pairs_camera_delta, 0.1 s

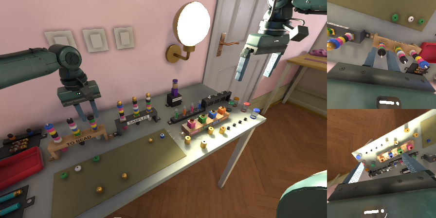R 303 -115 456, 0 81 59, -96 18 -24, 110. L -270 25 498, 1 80 59, -85 32 -42, 32. Base. Camera 1209, 0 -81 -59

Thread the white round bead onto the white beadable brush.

L: position x=+2 y=+1 z=-3 rotation rx=+0.0 ry=-0.1 rz=+0.0 | base forward=+0 left=+0 turn_left=+0.0
